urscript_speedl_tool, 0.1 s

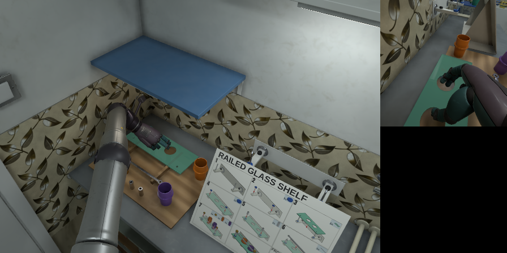R -120 914 896, 31 88 37, 77 0 -64, 56, tips 15 12 124, 23 82 126, 6 82 125, -10 40 66, -22 39 59. Base. Camera 1834, 0 68 74, 100 0 0

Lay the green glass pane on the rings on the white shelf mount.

speedl(in_tool([-0.026, -0.001, 0.048, 0.00, 0.00, 0.00]), a=5)
rq_move(106)
set_thumb([0.000, 0.000, 0.000])
set_index([0.000, 0.000, 0.000])
set_middle([0.000, 0.000, 0.000])
set_ring([0.000, 0.000, 0.000])
set_little([0.000, 0.000, 0.000])
set_base([0.000, 0.000, 0.00])
